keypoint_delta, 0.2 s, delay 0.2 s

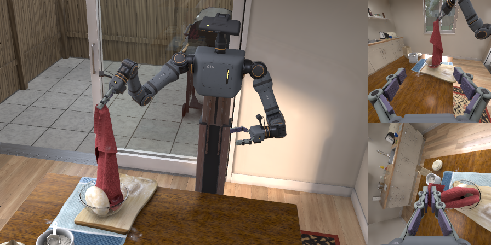R -343 799 1683, -50 62 -60, -9 66 75, 4. L 271 939 1694, -98 11 -15, -16 0 99, 106. Camera 1376, 2 46 89, 100 -4 0

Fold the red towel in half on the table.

R501454501499503504500497497 L500455500
